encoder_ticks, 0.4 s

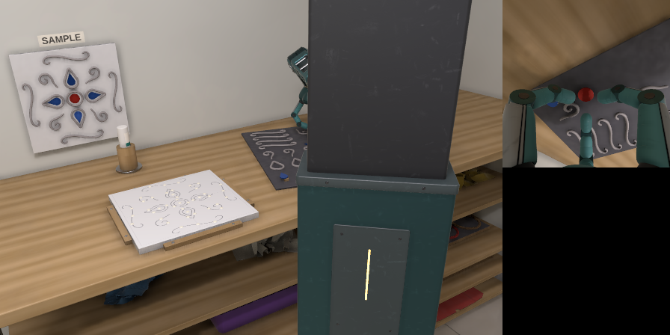R joints -23 39 57 -33 -73 -122, 604 164 34, 0 0 -100, -86 51 0, 38, tips 0 -27 136, 24 14 136, -24 14 136. Torso joints 705. Base. Camera -808 30 538, 89 22 -41, 22 -97 -4
1782,2490,2691,1669,1222,659,38,0,-27,136,24,14,136,-24,14,136,705,0,0,2048

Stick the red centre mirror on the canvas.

1780,2488,2678,1666,1236,670,38,0,-27,136,24,13,137,-24,13,137,705,0,0,2048
